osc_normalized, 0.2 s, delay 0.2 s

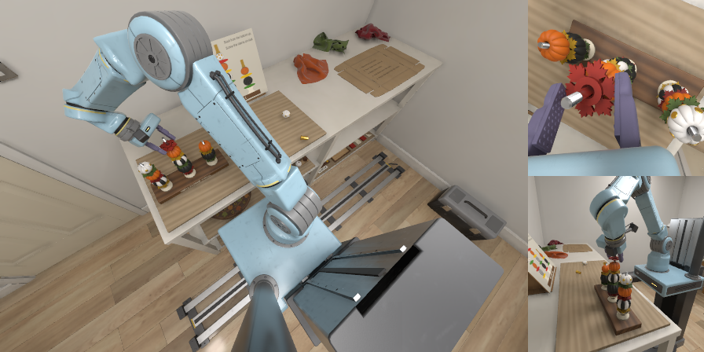R 457 216 234, -40 -40 -82, -57 81 -11, 47. Camera -8 147 702, 37 -27 -89, -58 -81 0

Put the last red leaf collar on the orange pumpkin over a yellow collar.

[-0.003, 0.001, -0.002, 0.000, 0.000, 0.000, -0.67]
